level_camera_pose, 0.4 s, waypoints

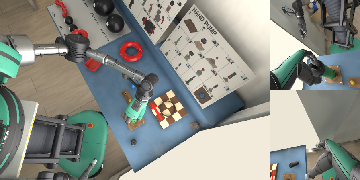R -164 818 -112, 57 65 50, 13 53 -84, 96, tips 15 -12 123, 21 106 124, 4 106 125, -13 107 122, -28 104 102. L -13 814 150, 0 100 0, 54 -1 84, 56, tips 15 -10 125, 23 -81 125, 6 -81 125, -10 -43 56, -22 -42 51. Camera 1759, 0 95 31, 100 0 0
R459705222557565550513553416096t500500500i500500500m500500500r500500500l500500500 L497703288500600500554499584056t500500500i500500500m500500500r500500500l500500500

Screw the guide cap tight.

R459704222557565549513552416096 L497704288500600500483500599065t500503500i500495500m500496500r500501500
